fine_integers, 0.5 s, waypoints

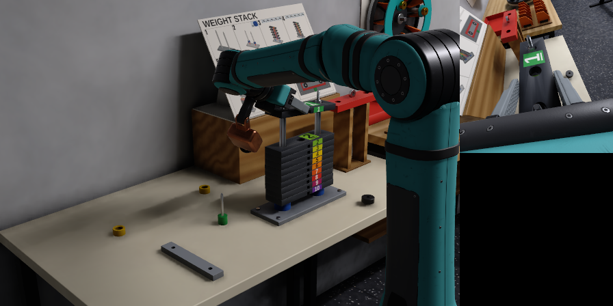R 641 -269 274, 5 -85 -52, -100 -6 0, 56. Camera -451 761 719, 75 -57 -35, -61 -79 -3
64138,-26918,27361,16586,-15630,9306,5584

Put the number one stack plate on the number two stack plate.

64110,-26467,20474,16608,-15659,9286,4575
